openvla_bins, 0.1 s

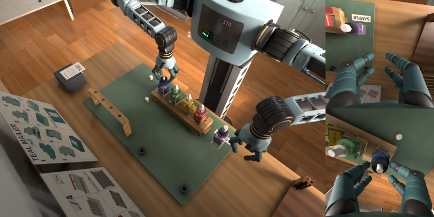R 13 -153 970, 0 56 83, -93 -30 20, 40, tips 18 -28 131, 19 28 131, -19 27 131, -19 -27 131. L 271 137 675, 0 56 83, 76 53 -36, 24, tips 18 20 131, 19 -20 131, -19 -20 131, -19 20 131. Base. Camera 1659, 1 -56 -83

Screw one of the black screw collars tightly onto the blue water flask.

125 129 127 128 104 93 90 128 128 128 128 128 128 128 128 128 128 128 128 128 128 128 128 128 128 55 128 128 128 128 128 128 128 128 128 128 128 128 128 128 128
